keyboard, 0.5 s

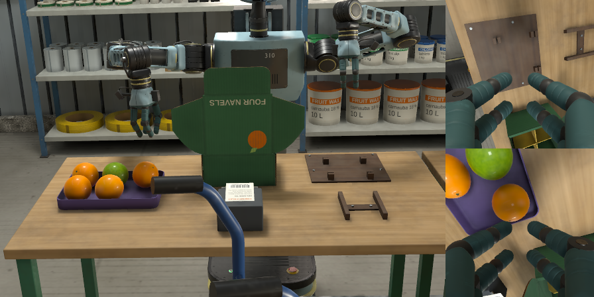R -242 616 1732, 7 99 -9, 38 5 92, 16, tips 19 -16 131, 19 16 131, -19 16 131, -19 -15 131. L 376 521 1843, 3 97 -24, -19 -23 -95, 16, tips 19 16 131, 19 -16 131, -19 -16 131, -19 16 131. Base. Camera 792, -1 36 93, 100 3 0

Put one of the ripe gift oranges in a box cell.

R> d2 r2 w1 x1 L> d2 w2 B 13 -26 1.3
